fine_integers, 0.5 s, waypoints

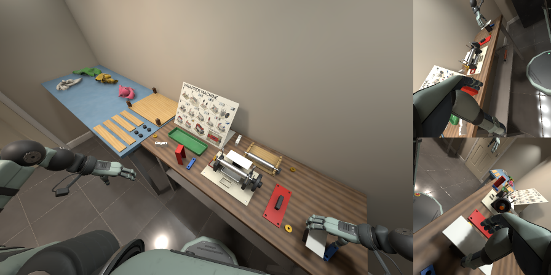R 266 -381 105, -7 3 -100, 47 88 -1, 72, tips 13 -3 104, 18 82 105, 4 81 105, -11 82 102. L 298 394 186, 0 0 -100, -42 91 0, 81, tips 13 9 104, 20 -88 105, 5 -89 105, -8 -34 55. Base. Camera 129 15 711, 65 12 -75, 18 -98 0
26640,-38109,10473,-7499,-29714,-191,7159,1264,-262,10449,1793,8173,10543,357,8141,10537,-1080,8198,10192,29771,39437,18553,-6741,30673,16,8060,1275,895,10372,1986,-8756,10451,539,-8868,10538,-837,-3393,5530,0,0,0

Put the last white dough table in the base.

26660,-38073,8564,-7497,-29695,-199,7180,1272,-268,10452,1785,8148,10543,362,8147,10533,-1096,8230,10183,29789,39401,18563,-6739,30675,-2,8060,1269,878,10415,1991,-8760,10449,531,-8847,10528,-841,-3386,5463,7,3,0
